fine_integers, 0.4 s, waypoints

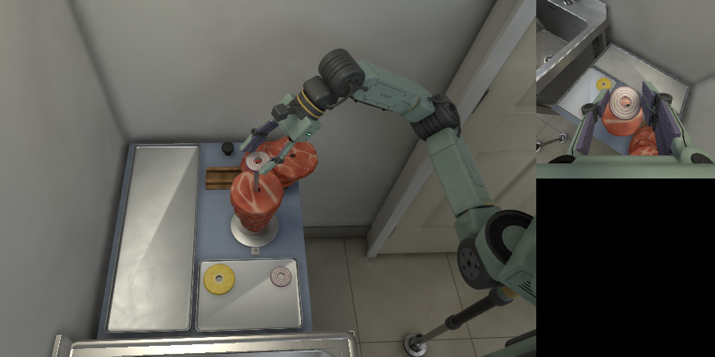R 732 186 356, 28 62 -73, 95 -28 12, 52. Base. Camera 388 591 1089, 33 -43 -84, -75 -66 4
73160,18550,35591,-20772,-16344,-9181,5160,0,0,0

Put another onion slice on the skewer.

73839,18083,34791,-20795,-16361,-9227,5012,-10,-16,3
